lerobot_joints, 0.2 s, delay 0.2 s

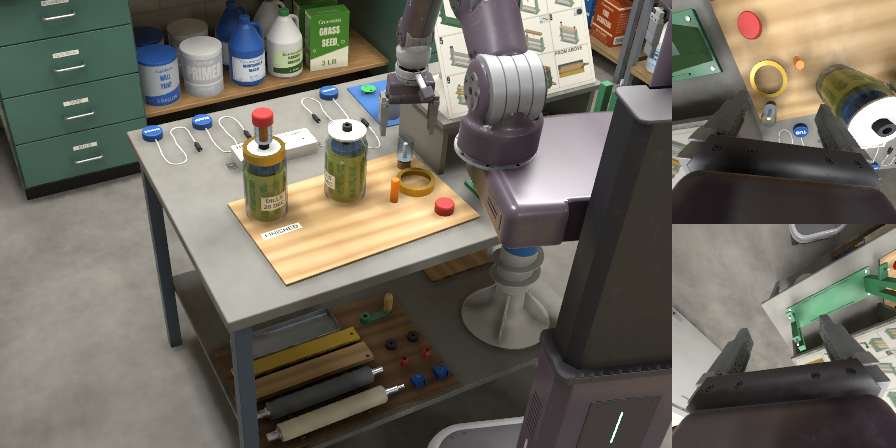R joints 17 20 7 113 0 40 -17, 403 -293 1142, 0 0 -100, 0 100 0, 94. L joints 4 51 22 81 -1 26 -6, 496 220 935, 0 0 -100, 5 100 0, 94. Torso joints 852. Base. Camera -970 608 1879, 77 -12 -63, -15 -99 2
{"right_j1.pos": 16.8, "right_j2.pos": 19.7, "right_j3.pos": 6.9, "right_j4.pos": 113.2, "right_j5.pos": -0.1, "right_j6.pos": 40.2, "right_j7.pos": -16.8, "right_grip.pos": 100, "left_j1.pos": 4.1, "left_j2.pos": 51.2, "left_j3.pos": 22.1, "left_j4.pos": 80.7, "left_j5.pos": -0.6, "left_j6.pos": 26.1, "left_j7.pos": -6.4, "left_grip.pos": 100, "t1.pos": 851.8, "forward.pos": 0.0, "left.pos": 0.0, "turn_left.pos": 0.0}

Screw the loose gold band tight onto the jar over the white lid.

{"right_j1.pos": 16.9, "right_j2.pos": 19.6, "right_j3.pos": 7.0, "right_j4.pos": 113.3, "right_j5.pos": 0.0, "right_j6.pos": 40.2, "right_j7.pos": -16.9, "right_grip.pos": 100, "left_j1.pos": 0.2, "left_j2.pos": 66.9, "left_j3.pos": 21.9, "left_j4.pos": 68.9, "left_j5.pos": -0.2, "left_j6.pos": 22.3, "left_j7.pos": -4.5, "left_grip.pos": 100, "t1.pos": 851.9, "forward.pos": -0.1, "left.pos": 0.1, "turn_left.pos": 0.0}
